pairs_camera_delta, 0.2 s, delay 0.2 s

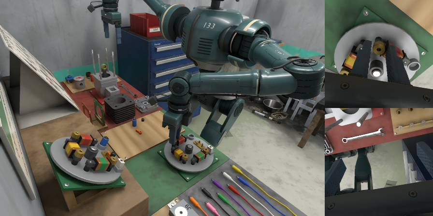R -241 -338 987, -6 84 54, -62 -46 64, 110. L 42 103 703, -6 84 54, 51 -44 74, 24. Base. Camera 525, 5 -84 -54

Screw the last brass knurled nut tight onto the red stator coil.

L: position x=+0 y=+0 z=+0 rotation rx=-0.1 ry=+1.3 rz=+0.8 grip=-24 | base forward=+0 left=+0 turn_left=+0.0
